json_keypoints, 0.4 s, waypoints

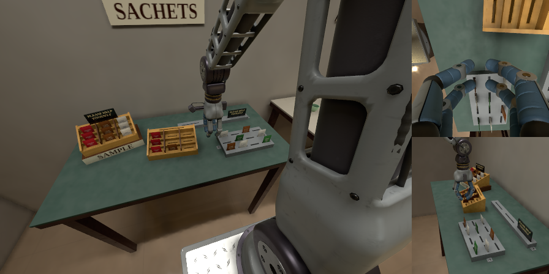R 734 22 144, 1 1 -100, 100 -3 1, 16, tips 19 -16 146, 18 16 147, -18 15 146, -18 -16 147. Camera 306 168 527, 71 -20 -68, -27 -96 0
{"arm": {"points": [733.2, 21.2, 264.5, 716.4, 22.4, 144.3, 752.0, 21.2, 144.6], "thumb": [18.6, -15.7, 146.4], "index": [18.4, 15.9, 146.6], "middle": [-18.4, 15.5, 146.3], "ring": [-18.4, -15.9, 147.2]}}

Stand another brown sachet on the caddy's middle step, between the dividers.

{"arm": {"points": [712.1, -66.5, 247.9, 694.0, -66.4, 128.0, 729.6, -66.7, 127.9], "thumb": [18.6, -15.1, 146.4], "index": [18.4, 16.0, 146.5], "middle": [-18.4, 15.6, 146.2], "ring": [-18.4, -15.6, 147.2]}}
